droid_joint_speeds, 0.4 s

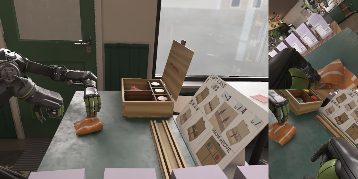R joints 135 74 -117 127 100 -59 31, 392 -218 984, -8 17 -98, 91 42 0, 19, tips 15 23 124, 15 71 126, 6 44 74, -10 41 66, -22 39 59. L joints 53 42 -56 97 112 -46 -51, 484 34 859, 10 -52 -85, -15 84 -53, 0, tips 11 -42 125, 20 -45 124, 4 -51 127, -13 -48 121, -28 -49 109. Torso joints 310. Base. Camera 614 -832 1347, 9 92 -38, 100 -8 4

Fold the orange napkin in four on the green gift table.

[0.00, 0.00, 0.00, 0.00, 0.00, 0.00, 0.00, 0.80, 0.000, 0.000, 0.000, 0.000, 0.000, 0.000, 0.000, 0.000, 0.000, 0.000, 0.000, 0.000, 0.000, 0.000, 0.000, -0.05, 0.00, 0.03, -0.02, 0.04, 0.00, -0.07, 1.00, 0.000, 0.000, 0.000, 0.000, 0.000, 0.000, 0.000, 0.000, 0.000, 0.000, 0.000, 0.000, 0.000, 0.000, 0.000, 0.000, 0.000, 0.000, 0.000]
